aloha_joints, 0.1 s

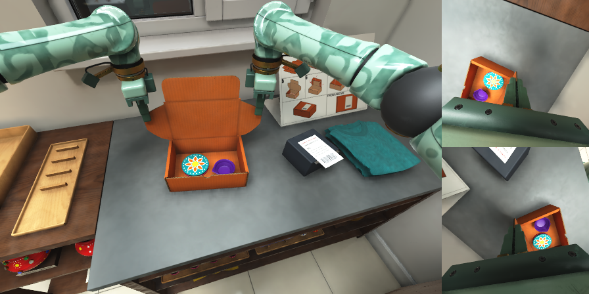R joints 101 9 -85 51 125 -116 -4, 632 -90 948, -1 -1 -100, -100 9 1, 2. L joints 107 34 -96 76 130 -108 6, 594 224 947, -1 0 -100, 94 35 -1, 2. Torso joints 257. Base. Head 2 48. Camera 178 3 1290, 67 2 -74, 3 -100 0
[1.868, 0.600, -1.679, 1.333, 2.271, -1.882, 0.111, 0.02, 1.763, 0.153, -1.476, 0.896, 2.186, -2.030, -0.061, 0.02, 0.257, 0.000, 0.000, 0.000, 0.035, 0.839]

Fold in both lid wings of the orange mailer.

[1.935, 0.609, -1.784, 1.420, 2.313, -1.802, 0.569, 0.00, 1.796, 0.192, -1.563, 1.020, 2.259, -1.989, 0.432, 0.01, 0.257, 0.000, 0.000, 0.000, 0.034, 0.839]
